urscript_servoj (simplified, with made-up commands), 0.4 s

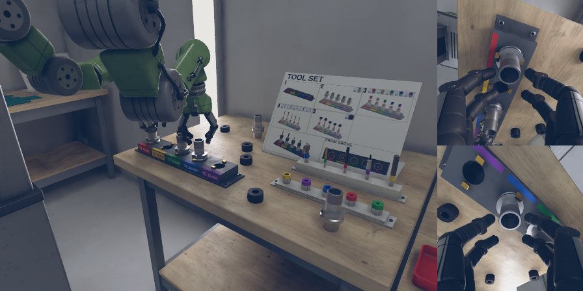R joints -32 -8 32 80 141 119 39, 429 30 104, 10 9 -99, -68 73 0, 41, tips 18 -29 146, 18 29 147, -18 26 146, -18 -26 146. L joints 14 -24 48 77 143 126 -42, 421 247 103, 4 -13 -99, 96 27 0, 40, tips 19 28 147, 18 -28 146, -18 -26 146, -18 26 146. Torso joints 833. Base. Camera -162 -595 425, 68 63 -38, 66 -75 -4
right: servoj([-0.5632, -0.1477, 0.5657, 1.4009, 2.4655, 2.0760, 0.6830])
right: rq_move(172)
right: set_thumb([0.018, -0.029, 0.146])
right: set_index([0.018, 0.029, 0.147])
right: set_middle([-0.018, 0.026, 0.146])
right: set_ring([-0.018, -0.026, 0.146])
left: servoj([0.2456, -0.4175, 0.8429, 1.3472, 2.5036, 2.2060, -0.7272])
left: rq_move(174)
left: set_thumb([0.019, 0.028, 0.147])
left: set_index([0.018, -0.028, 0.146])
left: set_middle([-0.018, -0.026, 0.146])
left: set_ring([-0.018, 0.026, 0.146])
set_torso([0.833])
set_base([0.000, 0.000, 0.0000])

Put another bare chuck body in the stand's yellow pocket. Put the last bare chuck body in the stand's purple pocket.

right: servoj([-0.4717, -0.2693, 0.7082, 1.5151, 2.3336, 2.2862, 0.5974])
right: rq_move(175)
right: set_thumb([0.018, -0.028, 0.146])
right: set_index([0.018, 0.028, 0.147])
right: set_middle([-0.018, 0.027, 0.147])
right: set_ring([-0.018, -0.027, 0.146])
left: servoj([0.1995, -0.3508, 0.8922, 1.3500, 2.4717, 2.3323, -0.5666])
left: rq_move(176)
left: set_thumb([0.019, 0.027, 0.147])
left: set_index([0.018, -0.027, 0.147])
left: set_middle([-0.018, -0.027, 0.146])
left: set_ring([-0.018, 0.027, 0.146])
set_base([0.000, 0.000, 0.0001])
